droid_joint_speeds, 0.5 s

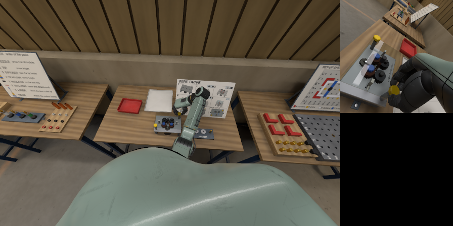R joints 50 28 84 40 -112 -84, 504 -318 150, 0 0 -100, 65 76 0, 18, tips 19 36 148, 31 74 150, 7 74 149, -13 51 67. Torso joints 720. Base. Head -26 56. Camera 94 -32 888, 50 -25 -83, -44 -90 0

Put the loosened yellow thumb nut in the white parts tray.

[0.01, -0.01, 0.06, 0.02, -0.01, 0.06, 0.97, 0.000, 0.000, 0.000, 0.000, 0.000, 0.000, 0.000, 0.000, 0.000, 0.000, 0.000, 0.000, 0.000, 0.000, 0.000, 0.000, 0.00, 0.00]
